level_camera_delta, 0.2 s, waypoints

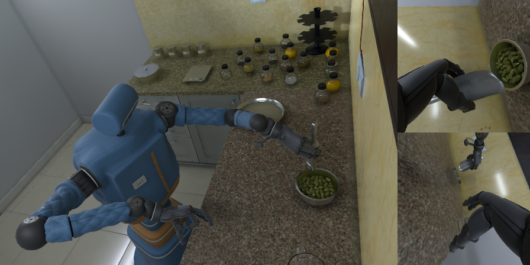R -220 889 585, 40 81 -42, 89 -24 39, 96, tips 17 -10 123, 29 104 124, 6 104 125, -13 40 66. L 238 851 846, 81 56 14, -27 14 95, 59, tips 17 -6 124, 27 -83 125, 6 -80 124, -14 -43 56. Camera 1900, -15 62 77, 97 23 0

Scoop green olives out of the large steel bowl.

R500500500500500500500t500500500i500500500m500500500r500500500 L509498487505484497485t504467497i498521497m500517495r500500500
